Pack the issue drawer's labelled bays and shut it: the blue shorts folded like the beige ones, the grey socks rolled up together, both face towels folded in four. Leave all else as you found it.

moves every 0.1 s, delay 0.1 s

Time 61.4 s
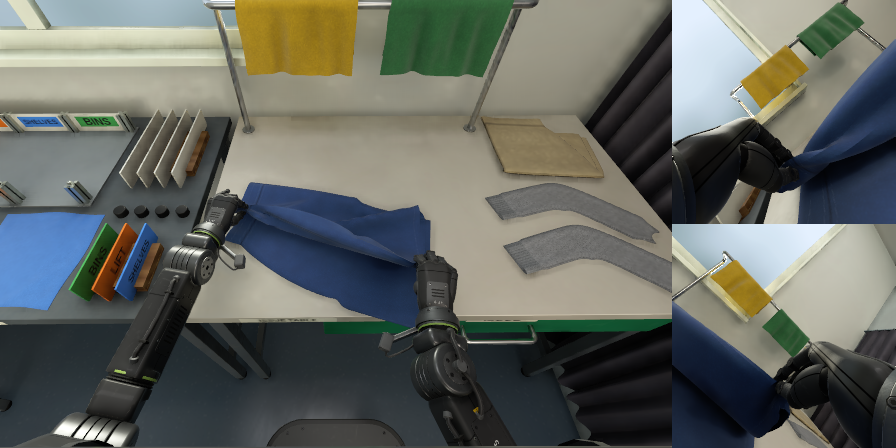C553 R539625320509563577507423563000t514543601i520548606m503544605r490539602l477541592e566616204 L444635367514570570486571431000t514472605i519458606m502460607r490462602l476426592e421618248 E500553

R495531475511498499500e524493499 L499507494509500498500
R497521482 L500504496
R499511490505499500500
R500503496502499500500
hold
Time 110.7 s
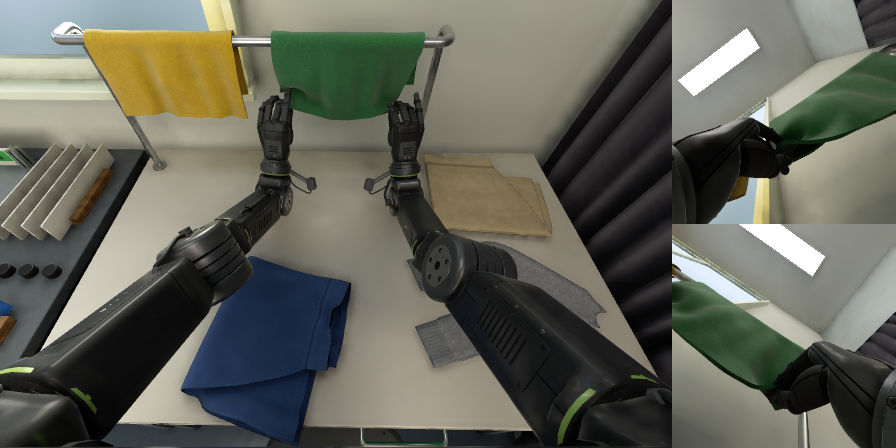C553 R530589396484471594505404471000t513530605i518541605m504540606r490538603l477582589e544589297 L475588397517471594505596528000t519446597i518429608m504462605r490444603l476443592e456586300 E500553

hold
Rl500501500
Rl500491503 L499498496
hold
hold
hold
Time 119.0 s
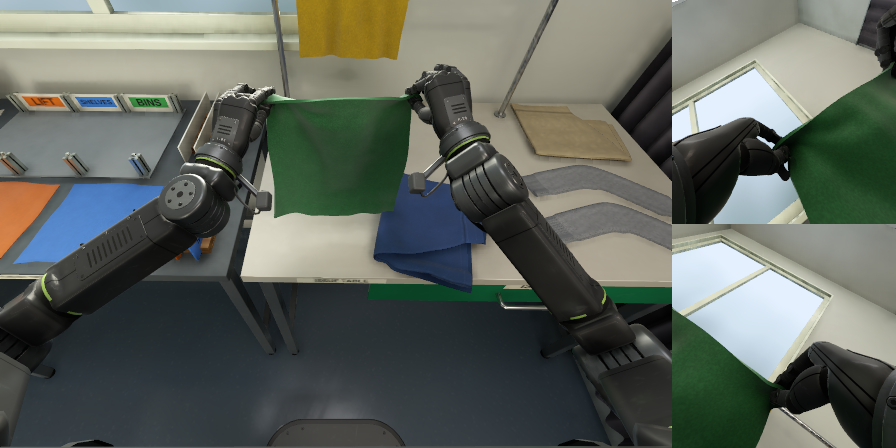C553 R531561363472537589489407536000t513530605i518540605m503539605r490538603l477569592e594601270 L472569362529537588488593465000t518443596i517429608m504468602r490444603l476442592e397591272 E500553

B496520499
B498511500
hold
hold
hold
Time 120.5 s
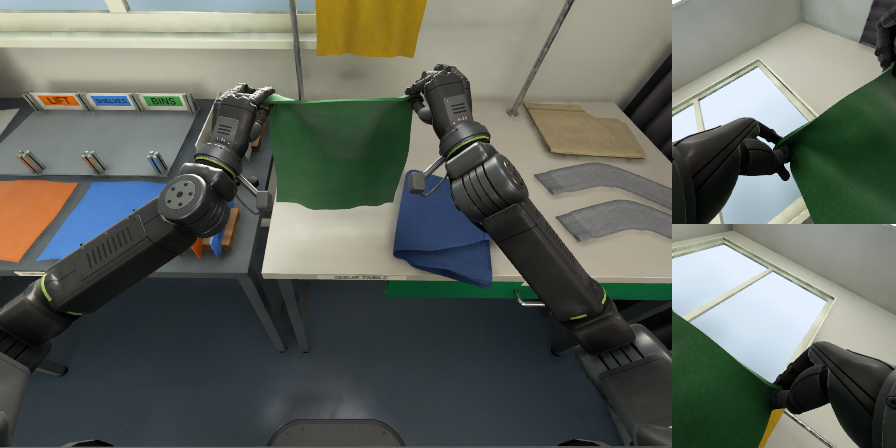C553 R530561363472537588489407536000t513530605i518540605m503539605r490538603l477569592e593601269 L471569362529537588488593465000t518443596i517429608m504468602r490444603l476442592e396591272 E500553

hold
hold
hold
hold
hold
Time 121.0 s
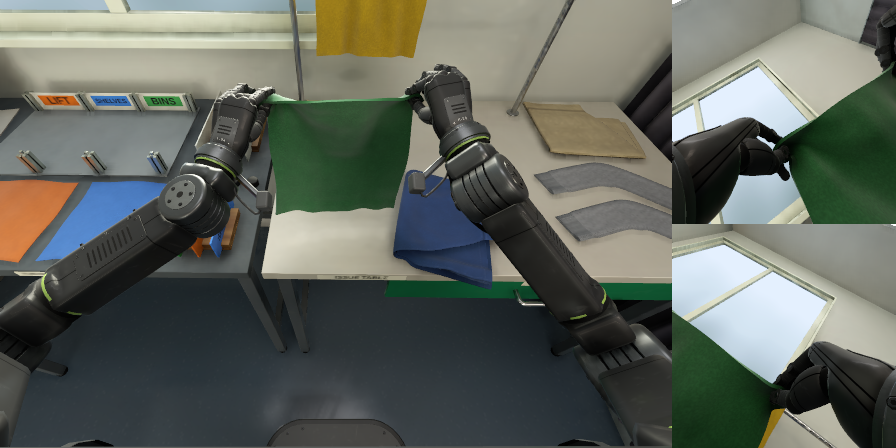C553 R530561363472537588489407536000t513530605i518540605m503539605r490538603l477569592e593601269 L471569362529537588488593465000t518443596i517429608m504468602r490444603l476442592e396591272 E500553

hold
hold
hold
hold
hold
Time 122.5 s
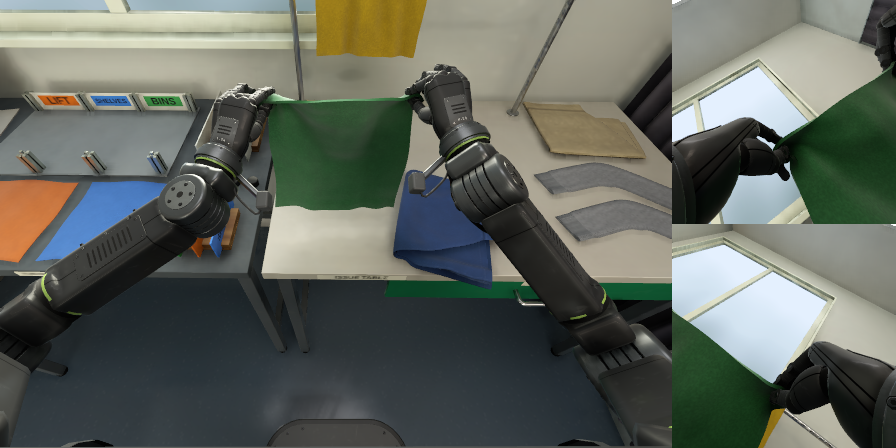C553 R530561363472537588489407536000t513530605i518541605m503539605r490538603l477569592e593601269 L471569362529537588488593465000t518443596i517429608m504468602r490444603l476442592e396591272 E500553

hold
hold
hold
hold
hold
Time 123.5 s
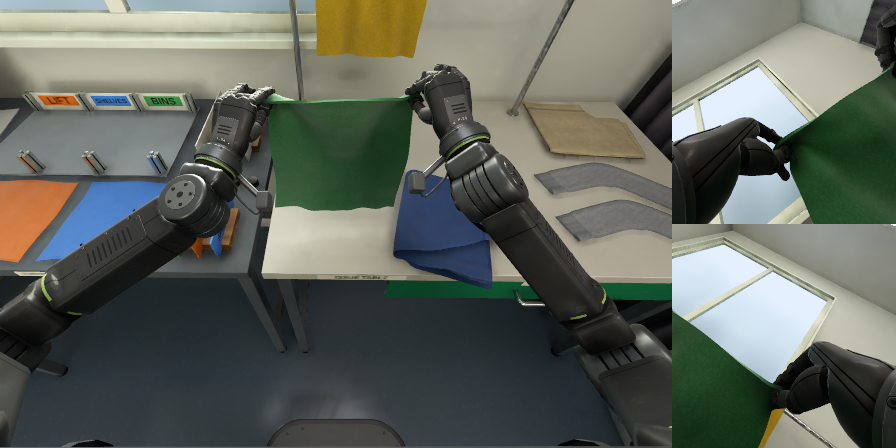C553 R530561363472537588489407536000t513530605i518541605m503539605r490538603l477569592e593601269 L471569362529537588488593465000t518443596i517429608m504468602r490444603l476442592e396591272 E500553

R495519501492499497500e516483506 L495518496492500503500
R494526502489499496500e521476509 L493525497489500504500
R494528502488499496500e521472511 L493526499488500504500
R494528503489500496500e518472512 L494527501488500503500
R495527505489500496500e514473514 L495526504489500503500
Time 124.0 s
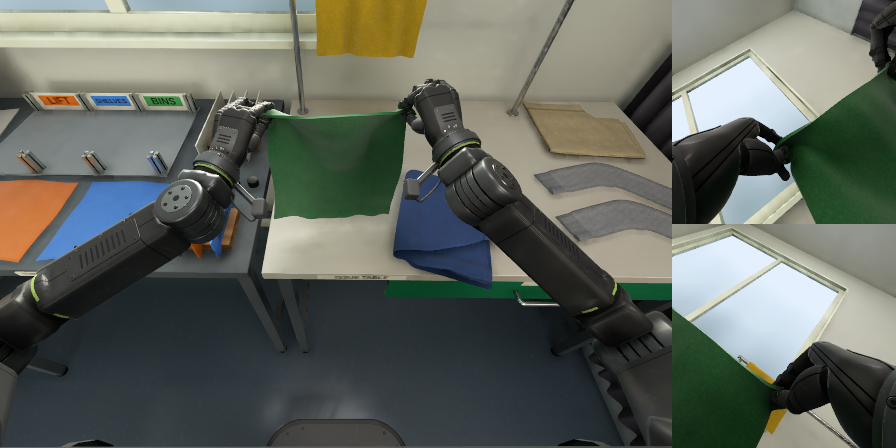C553 R528569364473547584485412545000t513530605i518541605m503539605r490538603l477569592e599595272 L469576362527547584485588455000t518443596i517429608m504468602r490444603l476442592e393588271 E500553

R496527509490500497500e511473516 L496526508490500503500
R498526514491500497500e509471518 L497525512491500503500
R500526518491500497500e507469520 L499525517492500503500
R502525522492500497500e503469521 L501524520492500502500
R503525524492500498500e500472521 L501524522493500502500
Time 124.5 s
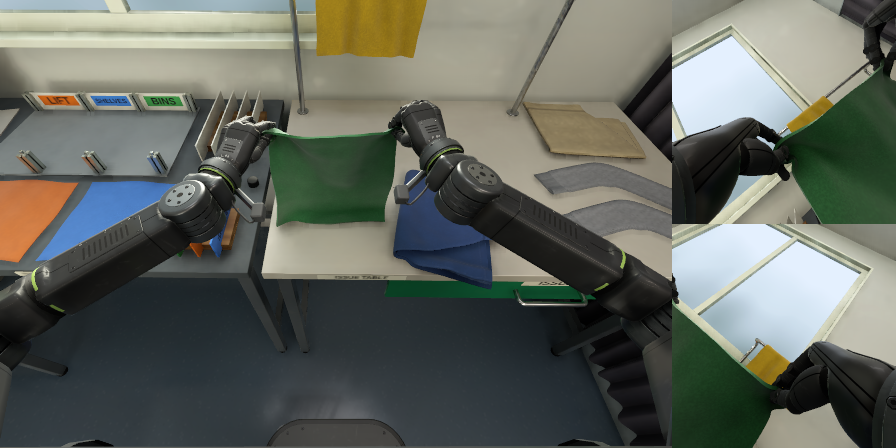C553 R527581369475559577482419556000t513530605i518541605m503539605r490538603l477569592e603584278 L468588366525560576481580443000t518443596i517429608m504468602r490444603l476442592e393587272 E500553

R503524525493500498500e496476520 L501523522494500502500
R502523524494500498500e493483518 L501523522494500502500
R501523523495500498500e490489516 L501522521495500502500
R500523522495500498500e488493515 L500522521495500502500e512497515
R500523522495500498500e486496515 L500522521495500502500e511495516
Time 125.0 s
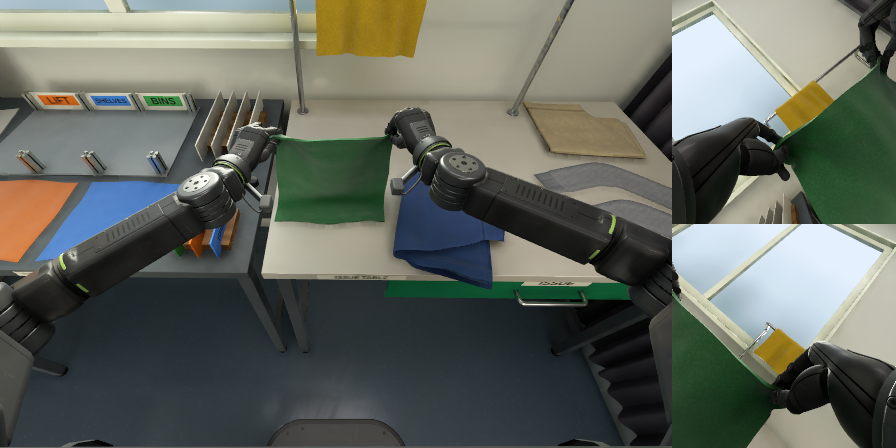C553 R528592379477567571479426564000t513531605i518541605m503538605r490538603l477569592e602575286 L468598375524567570479574436000t518443596i517429608m504468602r490444603l476442592e398587278 E500553

R500523522495500498500 L499522522495499502500e512495517
R500522523496500499500 L500522522496500501500e514496517
R500522523496500499500 L500522523496500501500e515496517
R500521524497500499500 L500522523497500501500e516495517
R500521524497500499500 L500521523497500501500e518495518
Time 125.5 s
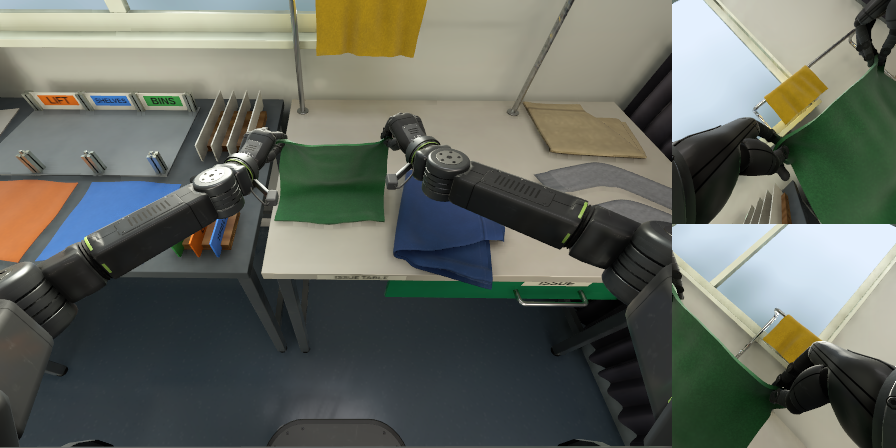C553 R528602389478572566478431568000t513531605i518541605m503538605r490538603l477569592e595575291 L468608385522572566478569432000t518443596i517429608m504468602r490444603l476442592e403586284 E500553

R500520523 L499519522e518495517
R500514515 L500513515498500501500e514497513
R500507507499501499500 L500506508e509498508
R500502501 Le504499504
hold
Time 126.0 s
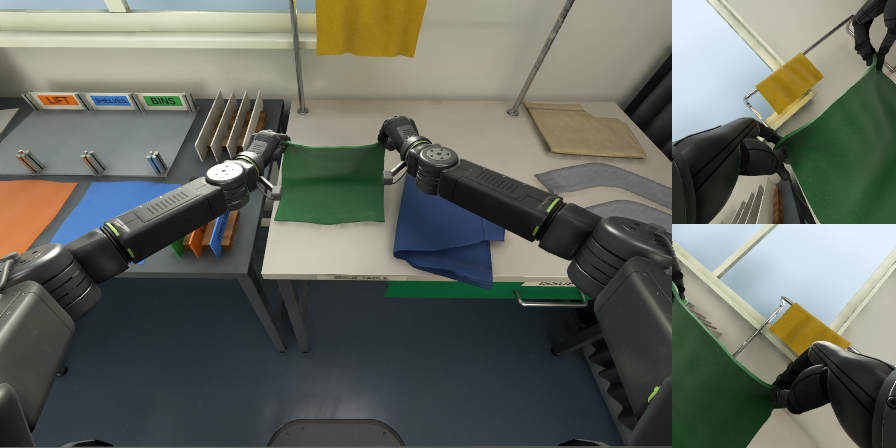C553 R528610397479574564477433570000t513531605i518541605m503538605r490538603l477569592e588578294 L468616392521574563477567429000t518443596i517429608m504468602r490444603l476442592e408584289 E500553

R500499499500500500500
hold
hold
hold
hold
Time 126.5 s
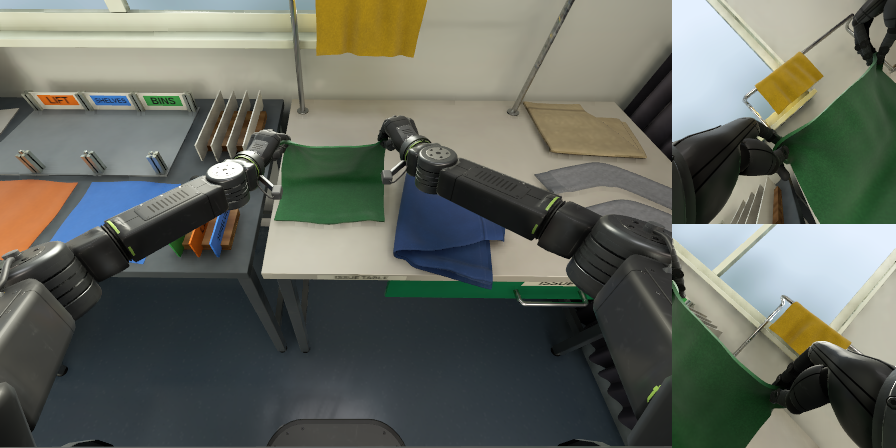C553 R528610397479574564477433571000t513531605i518541605m503538605r490538603l477569592e588577295 L468615393521575563477567429000t518443596i517429608m504468602r490444603l476442592e409584290 E500553

R500499499 L499499499
R500499500
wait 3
R498503490500501500500 L498503490501499500500
R496507481500502500500 L497507481501498500500
R495511475500502500500 L495511475500497500500
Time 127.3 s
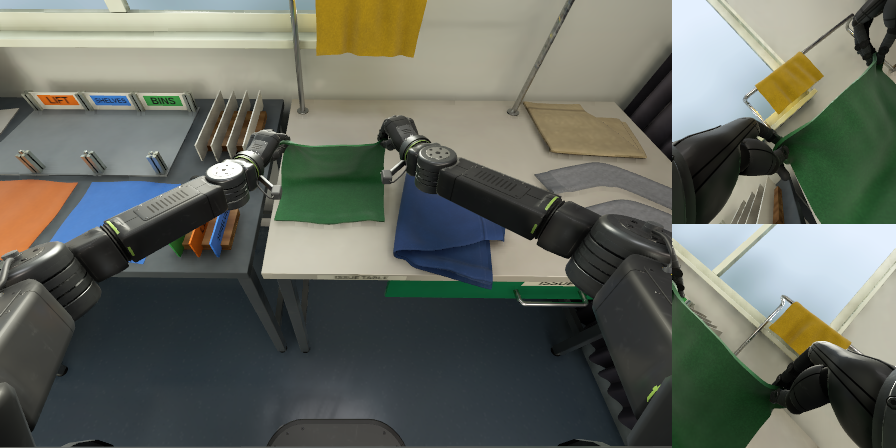C553 R527610397480574564477433571000t513531605i518541605m503538605r490538603l477569592e588577295 L468616392521574563477567429000t518443596i517429608m504468602r490444603l476442592e408584289 E500553

R495513473500502500500 L496513473500497500500
R496515474500502500500 L496515474
R496516475 L497516476
R498518477501501500500 L498518477
R498519477 L499519478
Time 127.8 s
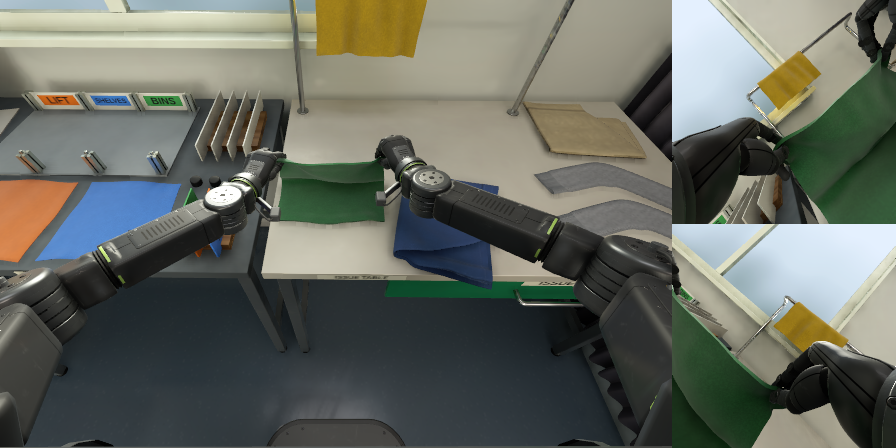C553 R526616387482574564479433572000t513531605i518541605m503538605r490538603l477569592e591582290 L466621382519574564479567429000t518443596i517429608m504468602r490444603l476442592e404589282 E500553

R499520478 L500520478501500499500
R500521479502500501500 L500522479502500499500
R501523480 L500523480503500499500
R501524480502500501500 L501524481
R501524481502500501500 L501524482502500500500
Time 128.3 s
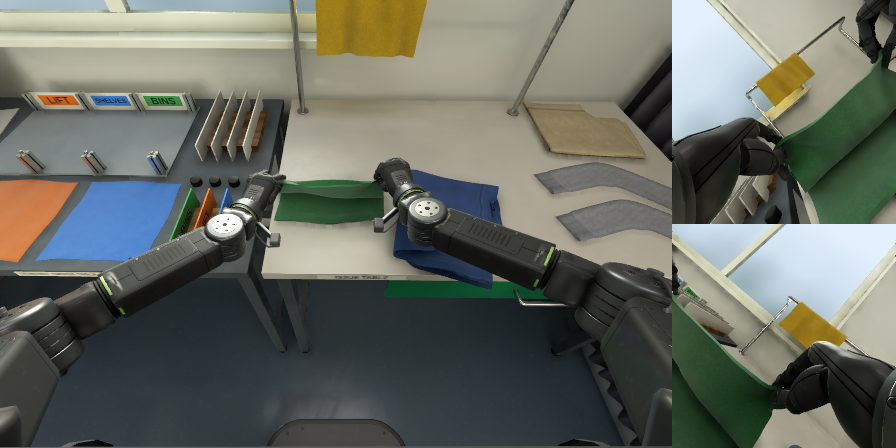C553 R525624378481573566480432570000t513531605i518541605m503538605r490538603l477569592e592589284 L466630374519573566480568430000t518443596i517429608m504468602r490444603l476442592e403595275 E500553

R500524483502500501500 L501525483502500500500
R500526484502500500500 L500526484
R500525486 L500525486
R500518490501500500500 L500518490501500499500
R500509494
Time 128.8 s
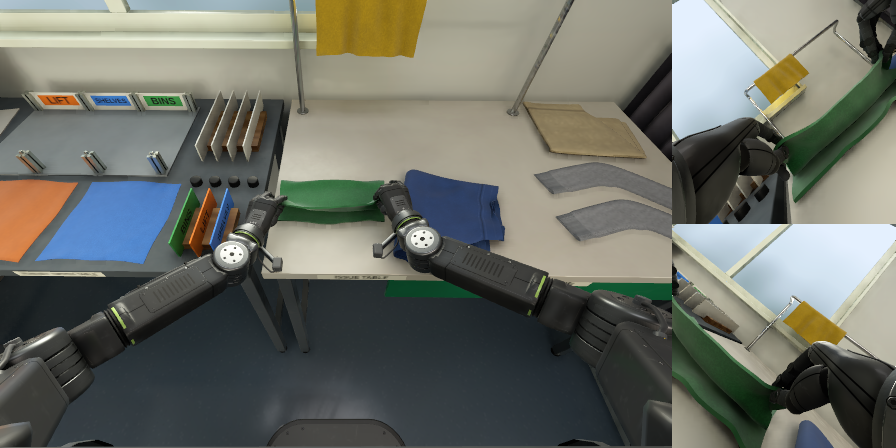C553 R525635372481571568480430568000t513531605i518541605m503538605r490538603l477569592e592596278 L466641367520571567480570432000t518443596i517429608m504468602r490444603l476442592e406602268 E500553

hold
hold
hold
hold
R500500499t503529486i497484492m501493496r499502500l500499500 L500498499t497496497m500500499
R500501499t501513494i499498498m500505499r499509501l500497500 L500496500t496513505i500507499m499490502r500497500l500497500
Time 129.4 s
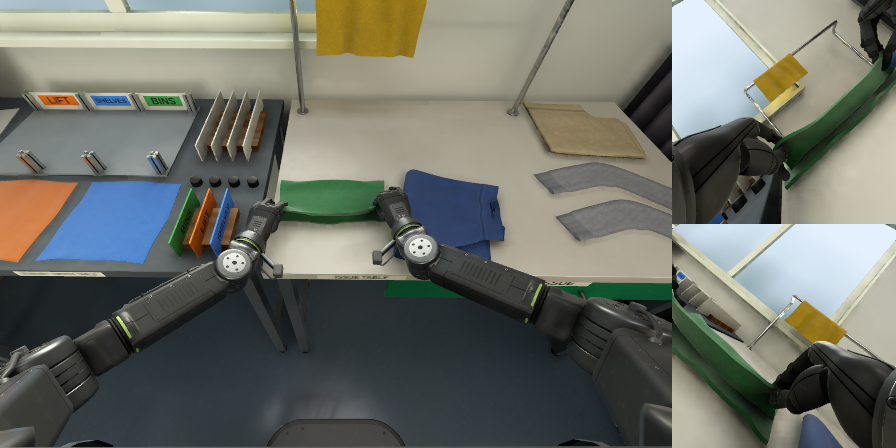C553 R525637370481571568481429568000t513531605i518541605m503538605r490538603l477569592e591597277 L466643366520571568480571432000t518443596i517429608m504468602r490444603l476442592e407604266 E500553

R500502499499500500500t499493500i500515501m500517501r499522502l500496500 L499495500499500501500t495530508i500508498m498476504r500495500l500495500
R500502498t499486500i500519501m500519501r499520500l500496500 L499495500t495535509i500505498m499476504r500495499l501495500
R500502498498500499500t499483501i499517500m501516500r501511499 L499496500498500501500t495535505i500503498m501482501
R500502497497500499500t500490500i499510499m500510499r501504499 L499496500497500501500t497522502m502487500
R501502497497500499500r501503499 L500497500497500501500t499508500m501494500r500499500l500499500
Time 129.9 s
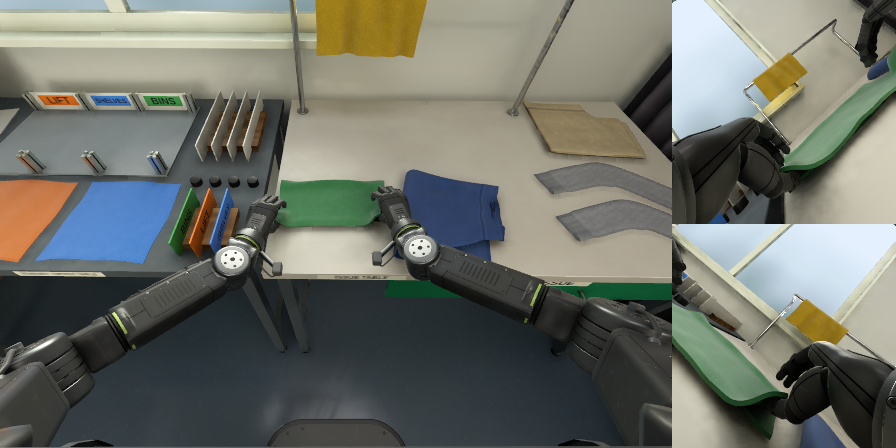C553 R525638370481572567480430569029t512518605i518560606m504558605r489559603l477564592e591597277 L466642367519572567480569431028t513481604i517438605m503442605r490438602l477437592e406603267 E500553

R501501497497500499500i500501500m500502500 L500497499497500501500t500500501
R501501496496500499500 L500497498496500501500t500497500
R500501494494500498500i500499500 L500497497494500501500
R500502491492500498500 L499498494492500502500m500501500
R501502489490500497500 L498498492491500503500
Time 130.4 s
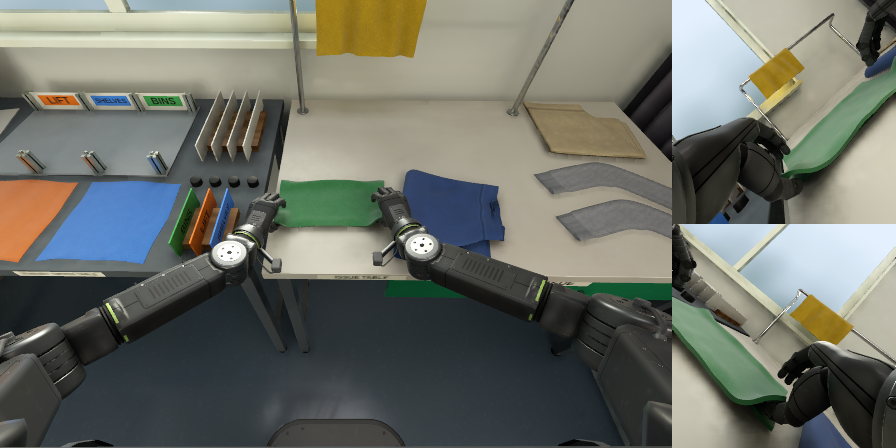C553 R525639368483576562479435573033t513516604i517562605m504562605r490562602l477564592e592596278 L465641366518576562479565427032t512483605i517439605m504438605r490438602l477436592e404600269 E500553

R501501486490500497500 L499498489490500503500
R501500484489500497500 L498497487489500503500
R500499480489500497500 L498498483488500503500
R499498478489499497500 L497498479489500503500
R497497479491499498500e508479510 L497498480491500503500
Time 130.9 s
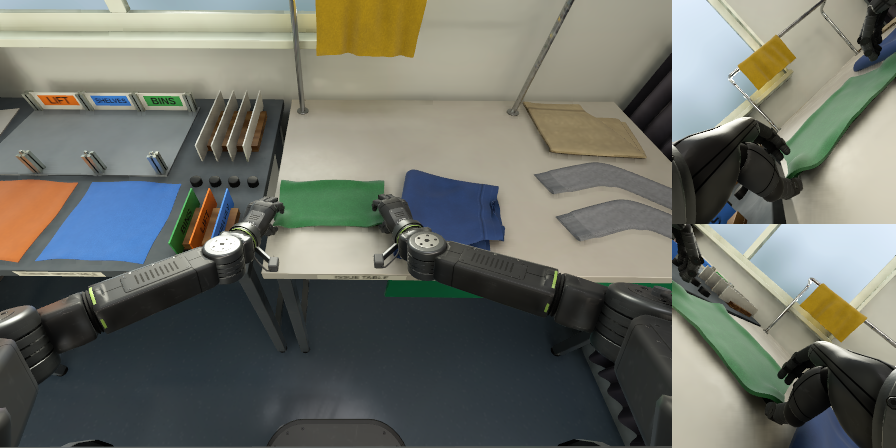C553 R526640362486585550477448582033t513516604i517561605m504562605r490562602l477564592e596591279 L465641361515585550477552418032t512483605i517438605m504439605r490438602l477436592e399593273 E500553

R496497482494499499500e506469520 L498498482494500502500e489481506
R487497482495498500500t500501500e495449540 L499498485495501501500e491477511
R496498485496499499500e485426553 L498497486496501501500e491474514
R507496491498501498500e483428546 L497493486e490472513
R514495497e489449528 L496488484e490472511
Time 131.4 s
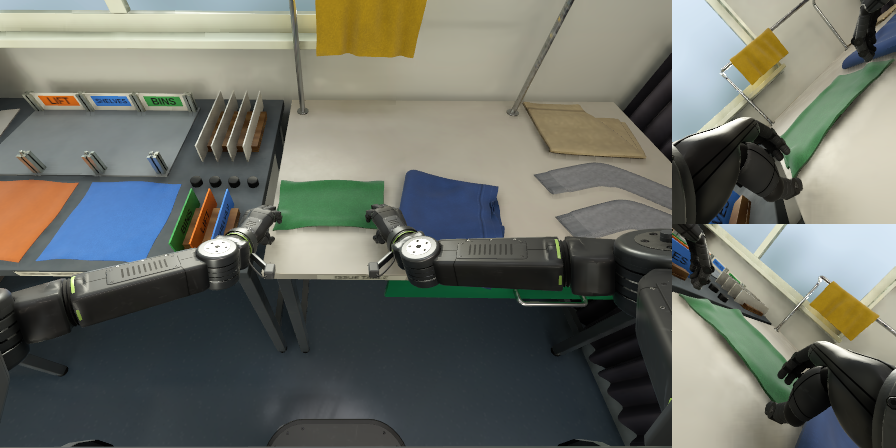C553 R522640354486589543474455585032t513517604i517561605m504562605r490562602l477564592e596576290 L464640354513589543475545414032t512483605i517438605m504439605r490438602l477436592e394585275 E500553

Re494475512 L498488486e492478507
R504497499
hold
L500499499
hold
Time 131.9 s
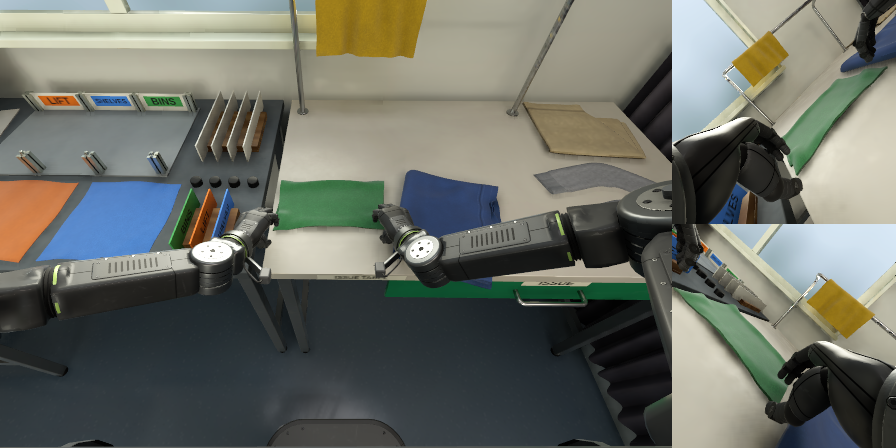C553 R525639354488590543475455586032t513517604i517561605m504562605r490562602l477564592e594564297 L463637350512590542475544414032t512483605i517438605m504439605r490438602l477436592e391577278 E500553

hold
R498493506506500502500 L505495511507499498500
R496488513513500504500 L511492523513499496500
R494486521516500505500 L515491532516499495500
R493489526515500505500 L516493535516500496500
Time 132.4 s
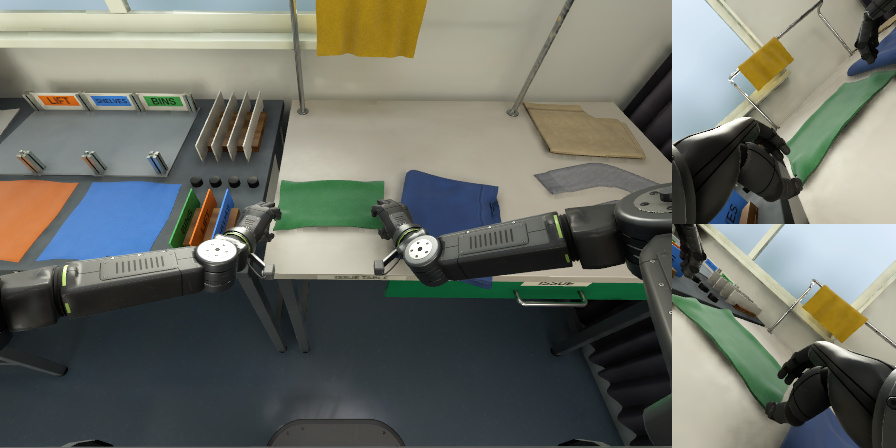C553 R525637357486586550476448582032t513517604i517561605m504562605r490562602l477564592e594565297 L465636355514586549477551418032t512483605i517438605m504439605r490438602l477436592e393579279 E500553

R492493531512501504500 L515495538513499497500
R492497536509501502500 L514498541510499498500
R492499541507502502500e475508511 L512500543507498498500
R492500543505502501500e471508512 L510501544505498498500
R493500542504502501500e471507511 L508501541504497499500
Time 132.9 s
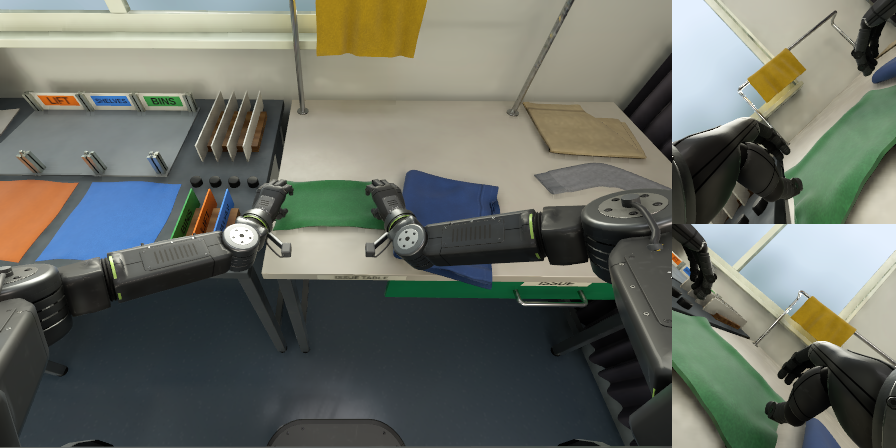C553 R521634372483577562480436574032t513517604i517561605m504562605r490562602l477564592e587569299 L471634372517576562480564426032t512483605i517438605m504439605r490438602l477436592e403586284 E500553

R494500537503502501500e473508509 L506501536
R495503529e476508507 L505503529
R496506522 L505505523
R496510517 L504509517
R497512512 L503512512
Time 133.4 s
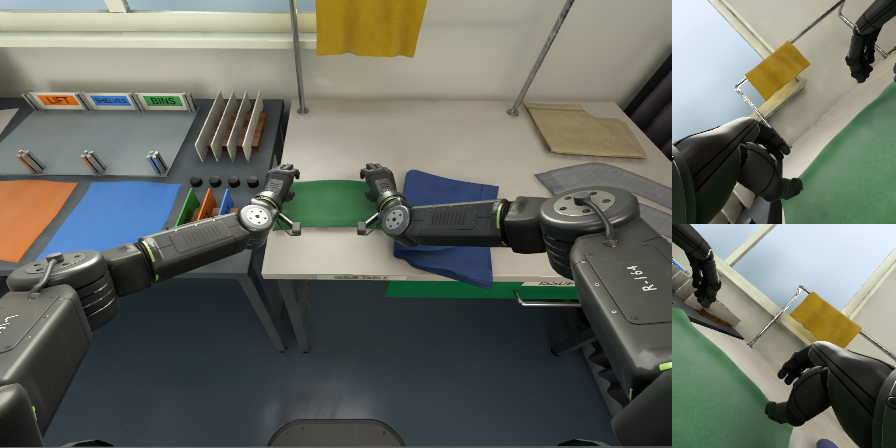C553 R519636386483575564482433572032t513517604i517561605m504562605r490562602l477564592e577572302 L473636386516575565482567428032t512483605i517438605m504439605r490438602l477436592e414588290 E500553

R498509507 L502510506
hold
hold
L500499499
L500499499
hold
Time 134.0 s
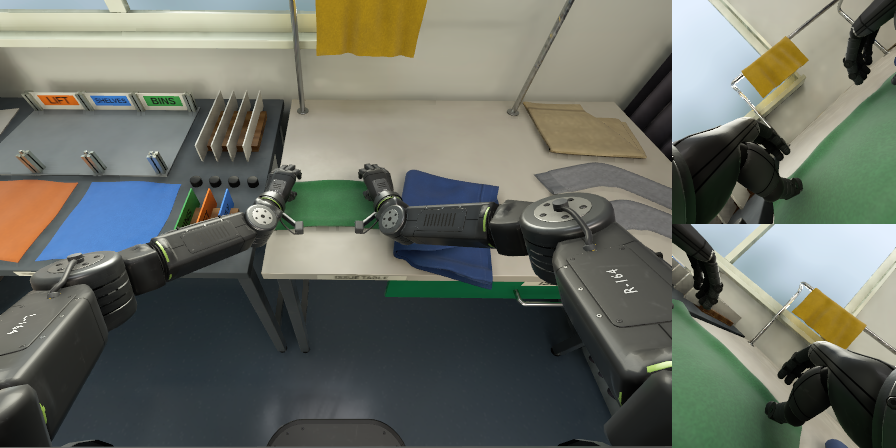C553 R518639388483574565482433572032t513517604i517561605m504562605r490562602l477564592e573575302 L474639388516575565482567428032t512483605i517438605m504439605r490438602l477436592e418590291 E500553

R500502499 L500501500
R500505500 L500505500
R500506500 L500506500
R500504500 L500504500
hold
Lt500501500
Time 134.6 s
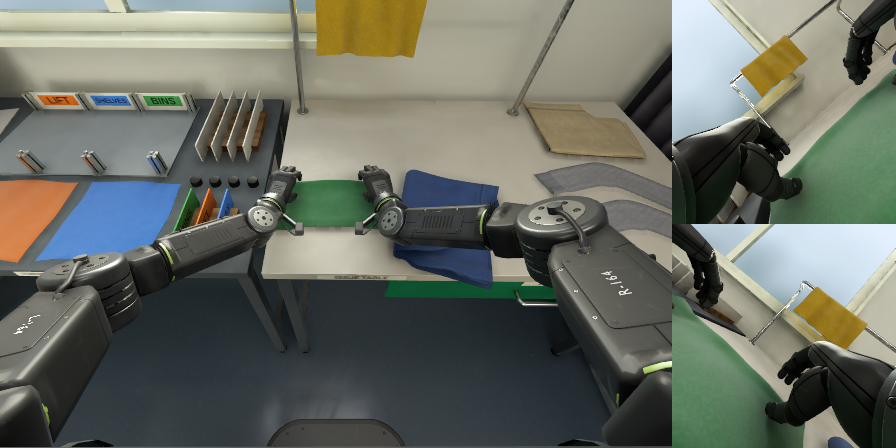C553 R518641389483574565482433572032t513517604i517561605m504562605r490562602l477564592e572577302 L474641389516575565482567428031t512482604i517438605m504439605r490438602l477436592e420591291 E500553

Rt500499500
hold
Lt501502500
hold
R501500500 L500500500
R501501502t500498501 L500501502
R500501505 L500501505t500502501
R500501508 L501500507t500503501
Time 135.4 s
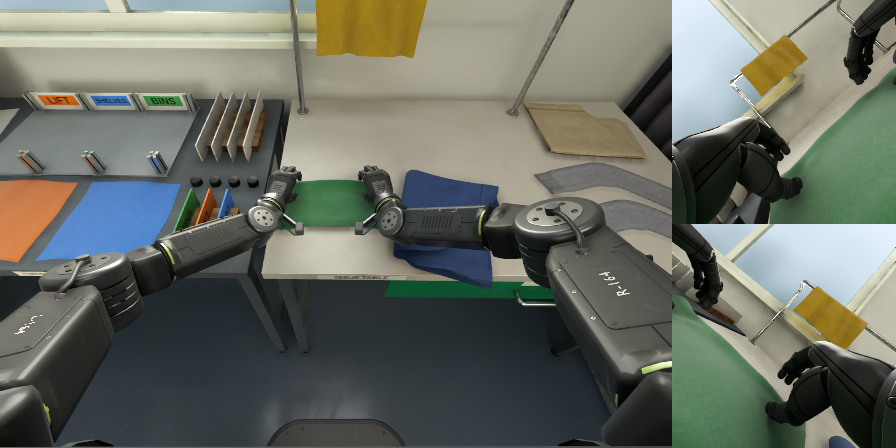C553 R518641389483574565482433572031t513518604i517561605m504562605r490562602l477564592e571577302 L474641390516575565482567428031t513482604i517438605m504439605r490438602l477436592e420591291 E500553

R500501509t499498500 L501500509
R500500511 L501500511
R500500510t499497500 L500500510
R500500509 L500500509t499504500
R500498506t500496500 L500498506
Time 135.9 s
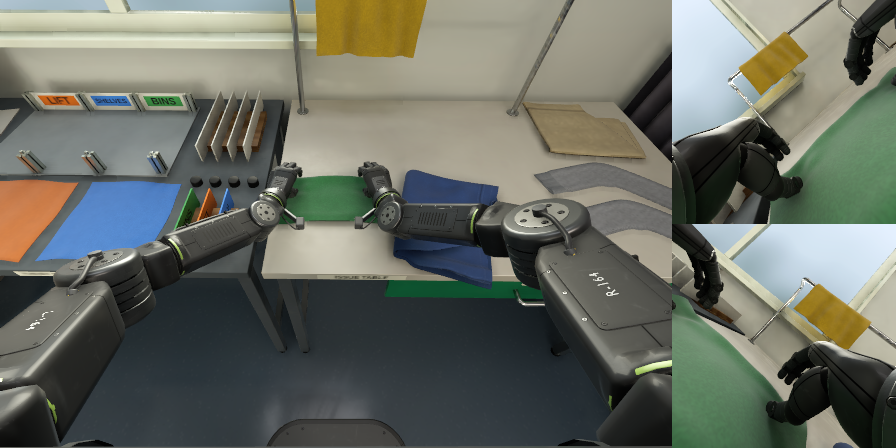C553 R518641394483575564482433572031t512518604i517561605m504562605r490562602l477564592e568578303 L474641394516575565482567428031t513482605i517438605m504439605r490438602l477436592e424591293 E500553

R500495503 L500495503
R500489500 L500490501
R501483499t500497501 L499483499t499503500
R502476498 L499476498
R503471497t500501500e514479505 L499471497t500499500
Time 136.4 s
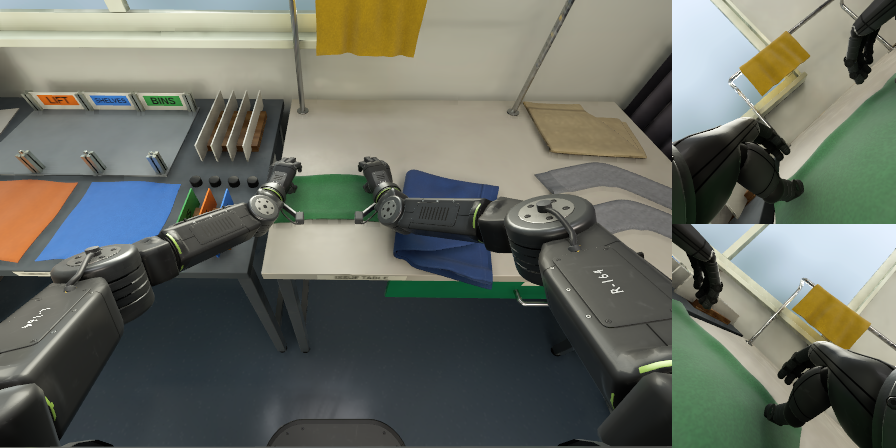C553 R518638394483575565482433572035t512514605i517561605m504562605r490562602l477564592e568577303 L474638395516575565482566427034t512485604i517438605m504439605r490438602l477436592e423590293 E500553

R503473497t500503499 L499474497t500498500
L500483497
Rt500501500 Lt500498500
R500497499 L500497499
hold
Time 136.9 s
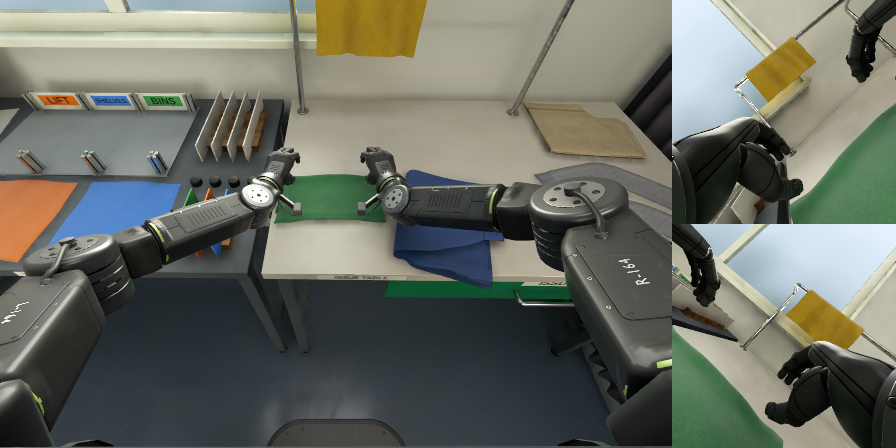C553 R519631394483574565482433572032t513517604i517561605m504562605r490562602l477564592e573570304 L473630394516575565482567428033t512484605i517438605m504439605r490438602l477436592e418585294 E500553

hold
L494488488505498499500
L488478477509495498500
L481471468513494497500
L479468466514493497500e468500478
L478469465514494497500e469499478
